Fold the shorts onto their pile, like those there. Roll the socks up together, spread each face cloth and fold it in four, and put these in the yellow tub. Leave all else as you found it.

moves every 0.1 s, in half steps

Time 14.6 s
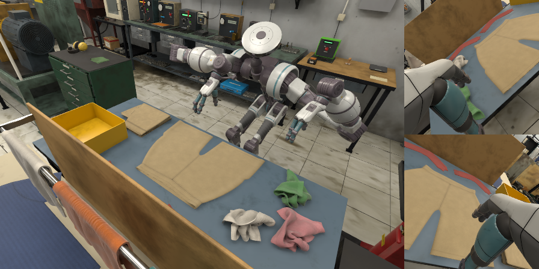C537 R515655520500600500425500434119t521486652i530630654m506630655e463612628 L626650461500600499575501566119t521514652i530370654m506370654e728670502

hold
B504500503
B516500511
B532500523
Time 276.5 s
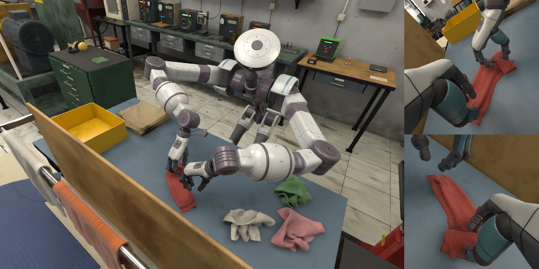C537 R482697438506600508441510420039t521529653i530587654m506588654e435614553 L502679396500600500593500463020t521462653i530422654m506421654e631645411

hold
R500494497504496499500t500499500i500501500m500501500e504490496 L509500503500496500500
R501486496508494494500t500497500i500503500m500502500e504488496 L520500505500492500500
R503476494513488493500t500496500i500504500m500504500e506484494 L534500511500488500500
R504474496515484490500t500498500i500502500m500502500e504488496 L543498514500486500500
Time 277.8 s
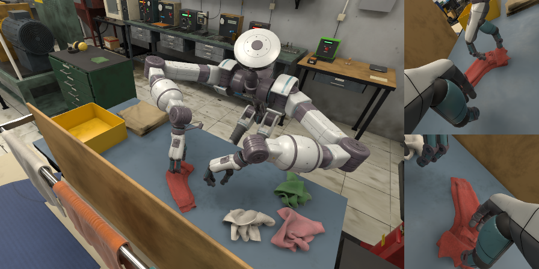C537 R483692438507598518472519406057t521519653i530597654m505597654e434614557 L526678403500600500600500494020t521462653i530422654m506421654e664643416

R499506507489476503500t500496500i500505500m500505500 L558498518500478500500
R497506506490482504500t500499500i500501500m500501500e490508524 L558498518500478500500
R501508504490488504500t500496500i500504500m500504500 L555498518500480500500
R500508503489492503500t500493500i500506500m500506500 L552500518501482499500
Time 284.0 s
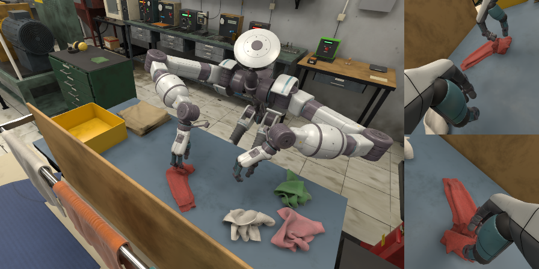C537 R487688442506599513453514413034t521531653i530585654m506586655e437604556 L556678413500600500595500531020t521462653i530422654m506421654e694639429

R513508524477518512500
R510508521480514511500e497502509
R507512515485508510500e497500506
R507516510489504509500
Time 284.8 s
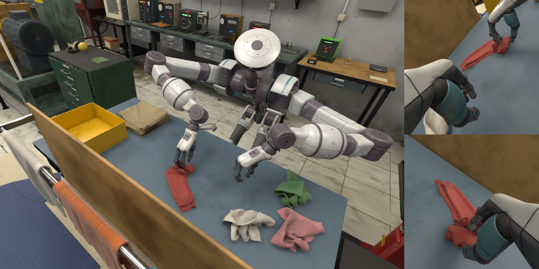C537 R489695446495600492443491418034t521531653i530585654m506586655e435609558 L556678413500600500595500531020t521462653i530422654m506421654e694639430

R500530503e501512490
R501522501
R501514499
R500508500
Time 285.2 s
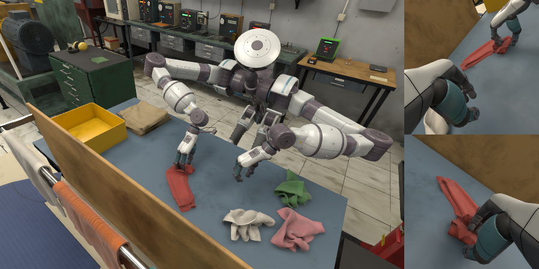C537 R489699446493599491444489418034t521531653i530585654m506585655e435610557 L556678413500600500595500531020t521462653i530422654m506421654e694639429

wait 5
Ri500501500
Rt500502500i500498500m500498500
R499506499500500500500t500504500m500499500
R497506497t500501500i500501500
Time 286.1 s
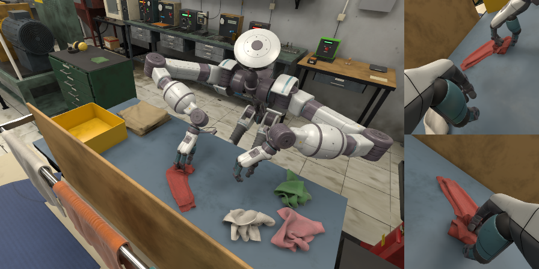C537 R489699446493599490444488418031t521533653i530584654m506584654e435611557 L556678413500600500595500531020t521462653i530422654m506421654e694639429

R497506497499500501500t500503500i500498500m500497500
R496504496t500504500i500496500m500496500
R496506496m500496501
R496504496500500500500t500504500i500496500m500496500
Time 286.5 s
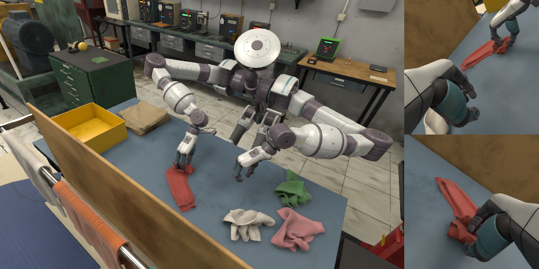C537 R488699445492599489444487418023t522536653i530580654m506580654e435611556 L556678413500600500595500531020t521462653i530422654m506421654e694639429

R497504497497500500500t500503500i500496500m500496500
R497504497t501509498i500495499m500498500
R496504496t502520494i500489496m500495498
R497504494500500500500t503528490i499483494m500491497
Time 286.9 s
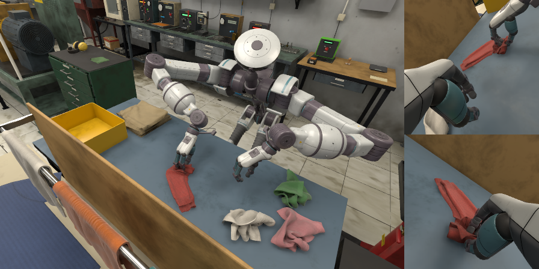C537 R488699444492599488444485418008t522547651i530574653m506576653e434612557 L556678413500600500595500531020t521462653i530422654m506421654e694639429

R497504494
R497502497
Rt502519492i500485495m501494498
R499502499
Rt502520492m500494498
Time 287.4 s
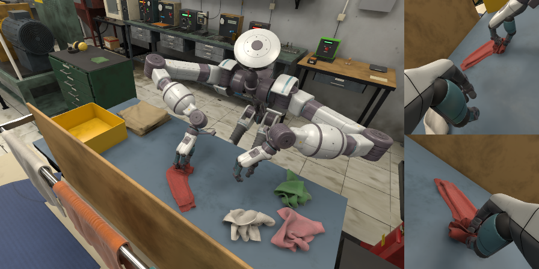C537 R487699443492599487444485418003t522549651i529572653m506572652e434612556 L556678413500600500595500531020t521462653i530422654m506421654e694639429

Ri500484495m500493498
Rt503521491i500484494
Rm501493498
Rt502522491i499484494
hold
Rt502523491m500493497
Ri500483494
hold
Rm500492497
Rt503524490i499483493
hold
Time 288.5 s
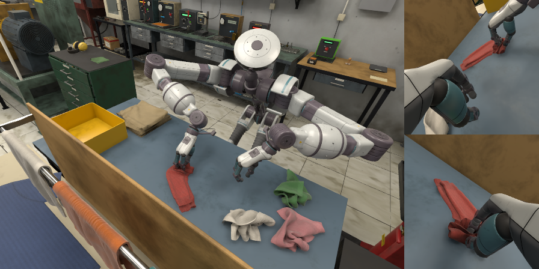C537 R487699443492599487444485418002t522549652i529571654m506571653e435612556 L556678413500600500595500531020t521462653i530422654m506421654e694639429

Rm501492497
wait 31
R499500499506500497500
R499494499511500491500
R499486496517498489500e506474500
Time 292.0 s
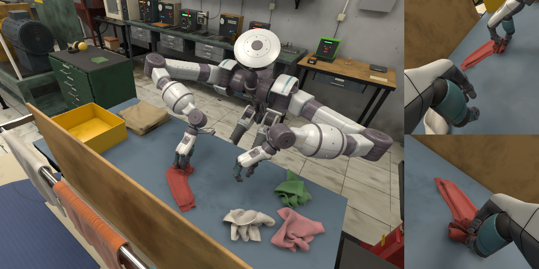C537 R487699443494599491444489418002t522549652i529571654m506570653e435611556 L556678413500600500595500532020t521462653i530422654m506421654e694639429

R497480494520498486500i500482493e508472497
R494476492524498484500e510474493
R494478492527498481500e508480491
R494478489527496481500t502525490e511480486
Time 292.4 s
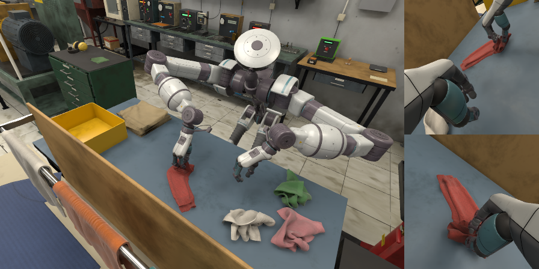C537 R487695443504600507445508417002t523548652i531571654m506570653e436606555 L556678413500600500595500531020t521462653i530422654m506421654e694639429

R496480487525494483500
R494484486525494486500
R493486485525492486500m500492497
R491488480527490484500t502526489
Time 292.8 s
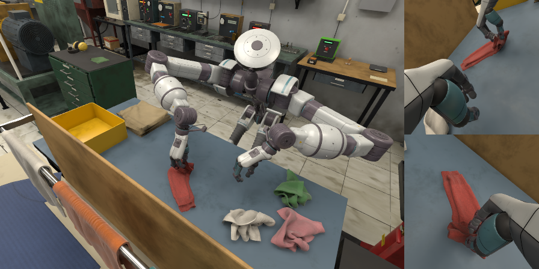C537 R486691441515595527451531418001t522549652i531570654m505569653e439605551 L556678413500600500595500532020t521462653i530422654m506421654e694639429

R491490477527488484500
R491490475525486486500e519506455
R490494473524486487500
R488494472524484487500
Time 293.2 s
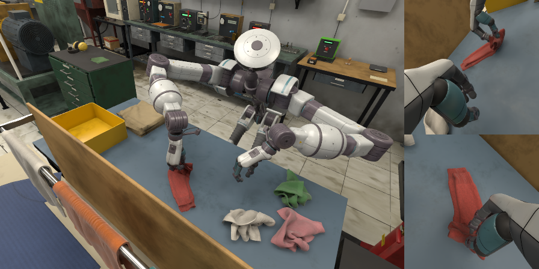C537 R484689436521587545463550421001t522549652i531570654m505569653e442606542 L556678413500600500595500531020t521462653i530422654m506421654e694639429

R490498473525484488500m501493497
R493502473525482491500i498482493
R494506472524482493500
R496514470523482494500
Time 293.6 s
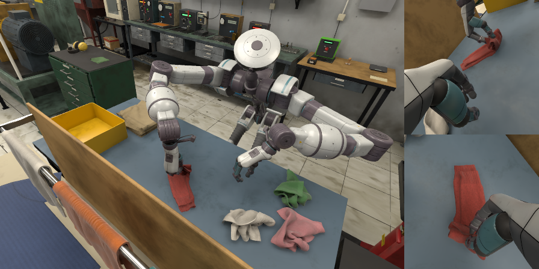C537 R483689432521577560475563427000t522549652i529570654m506569653e448611529 L556678413500600500595500531020t521462653i530422654m506421654e694639429

R494516469523480494500m501493497
R496518473521480496500
R497516475517484497500
R498514482511488497500e534514457
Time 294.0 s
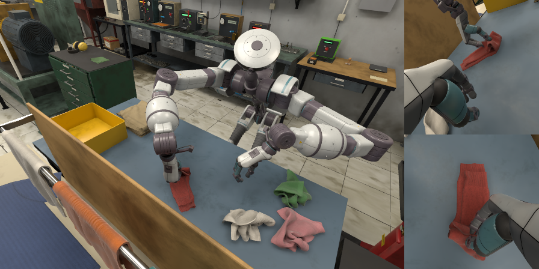C537 R482692427515566573487575435000t522548652i528570654m506568653e456617517 L556678412500600500595500532020t521462653i530422654m506421654e694639429

R500508489507490499500
R499504496
R499502499501498501500
hold
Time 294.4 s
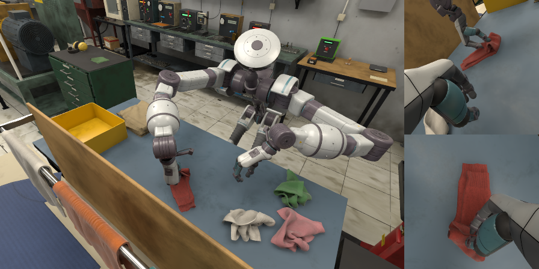C537 R481693426512564575489576436000t522548652i528570654m506568653e459618513 L556678413500600500595500531020t521462653i530422654m506421654e694639429

R500500500
hold
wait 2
R500502497500496500500
R500504494497490500500
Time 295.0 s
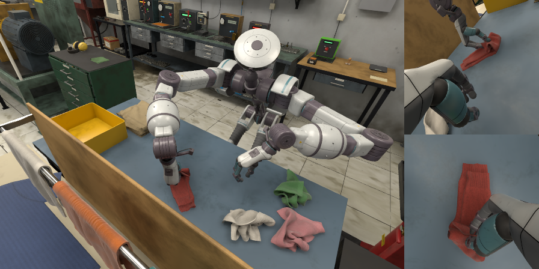C537 R481693426511565576490576436000t522548652i528570654m506568653e460618513 L556678413500600500595500531020t521462653i530422654m506421654e694639429

R503508491494484500500
R503508489494478500500
R504510487494476500500
R503510486494474500500
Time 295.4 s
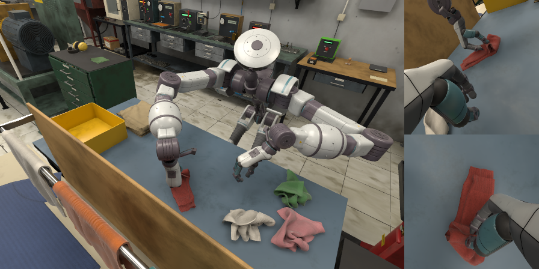C537 R481695423501567574499574433000t522548652i528570654m506568653e461619511 L556678413500600500595500532020t521462653i530422654m506421654e694639429

R503510489493476499500
R503506489494480500500e506496497
R501504493494484500500
R501502496494490500500
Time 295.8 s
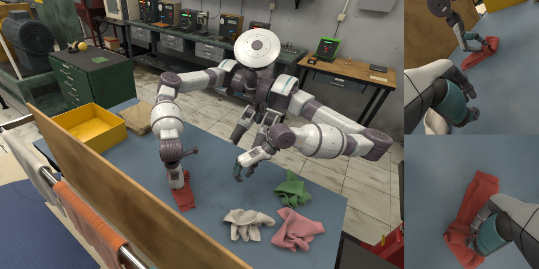C537 R481696421490570570510571430000t522548652i528570654m506568653e462619510 L556678413500600500595500531020t521462653i530422654m506421654e694639429

R500502497484494499500t501519493i501486495m500496498
R500498497475498497500t500506498i501495498m500501500
R499494499469500495500t499495501i501502500m500505501
R500494500467500493500m500503501
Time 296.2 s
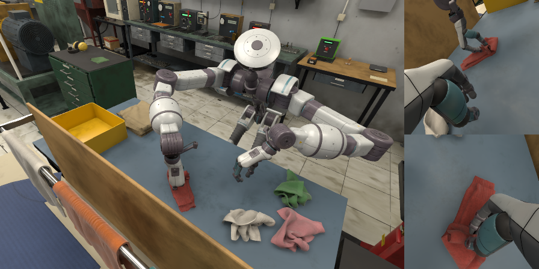C537 R481696420491581557512558420006t522546653i530572654m506572654e456619517 L556678413500600500595500531020t521462653i530422654m506421654e694639430

R499496499466500495500t499492501i500505501m500506501
R499498499466502495500t499495500i500503500m500502500
R500500500467502493500t499495500i500504500m500504500e458500560
R500500500467500493500t500500499i500501500m500501500
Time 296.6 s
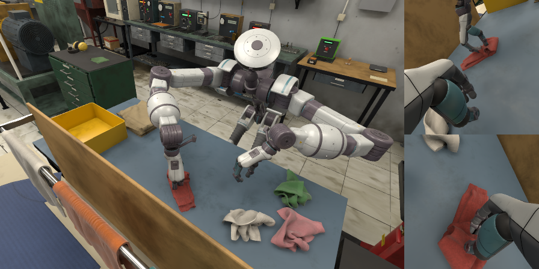C537 R482696419494591540513540410016t521539653i530575655m506575654e447619529 L556678413500600500595500531020t521462653i530422654m506421654e694639430

R500500500466500495500t500498500i500503500m500504500
R499502501466500495500t500499500i500501500m500502500
R499504501469500495500t500495500i500505500m500505500
R499504501469500495500t500498500i500502500m500501500
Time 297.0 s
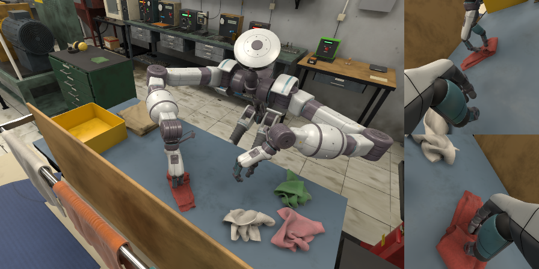C537 R482697418497599516515516402023t521536653i530580655m506580654e440621540 L556678413500600500595500531020t521462653i530422654m506421654e694639430

R500504500472500495500t500496500i500504500m500504500
R500504500472500495500t500498500i500501500m500501500
R500504500474500495500t501495500i500505500m500505500
R497506500476500496500t501493500i500506500m500506500e483514537
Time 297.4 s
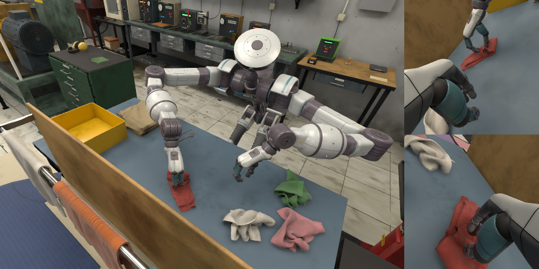C537 R482697417500600497515497401032t521532653i530584655m506584654e435626549 L556678413500600500595500531020t521462653i530422654m506421654e694639430

Rt501493500m500505500
R500504500493500499500t500495500
Rt500496501
hold
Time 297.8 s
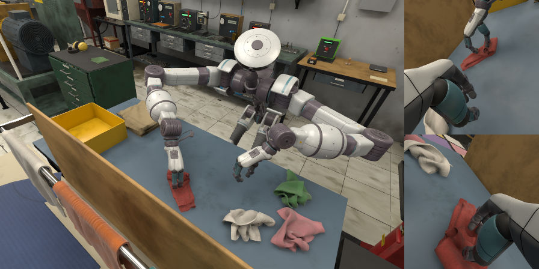C537 R482697416501600492515492402040t521527653i530587655m506587654e434626552 L556678413500600500595500531020t521462653i530422654m506421654e694639430

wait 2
Rt501499500
R499500501
R500490503500502500500
R499476507500506500500
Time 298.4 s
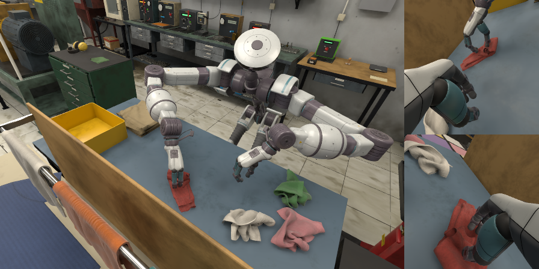C537 R482696417501600492514492401040t522527653i530587655m506587655e434626552 L556678413500600500595500531020t521462653i530422654m506421654e694639430

R499464513500508500500t501500500
R500464520500514500500t500501500
R500476531500520500500
R502490544499528499500i500499500
